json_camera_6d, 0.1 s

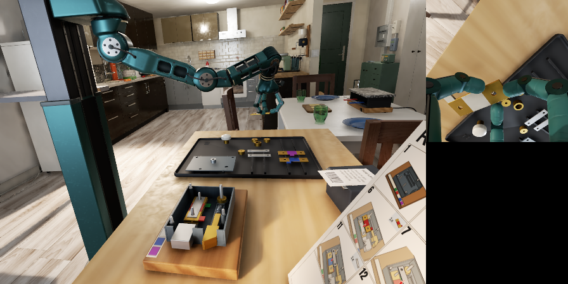R 242 -125 1070, 10 95 28, 5 28 -96, 30, tips 0 -27 137, 16 9 136, -22 13 137. Base. Camera 1154, -7 -94 -33
{"arm": {"position": [0.242, -0.125, 1.070], "rotation": [0.994, -0.109, 0.018, 0.048, 0.278, -0.959], "gripper": 0.030, "thumb": [0.000, -0.027, 0.137], "index": [0.016, 0.009, 0.136], "middle": [-0.022, 0.013, 0.137]}, "base": [0.000, 0.000, 0.000]}

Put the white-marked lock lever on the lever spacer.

{"arm": {"position": [0.231, -0.127, 1.073], "rotation": [0.986, 0.035, -0.161, -0.163, 0.356, -0.920], "gripper": 0.016, "thumb": [0.000, -0.014, 0.128], "index": [0.010, 0.007, 0.133], "middle": [-0.007, 0.002, 0.125]}, "base": [0.000, 0.000, 0.000]}
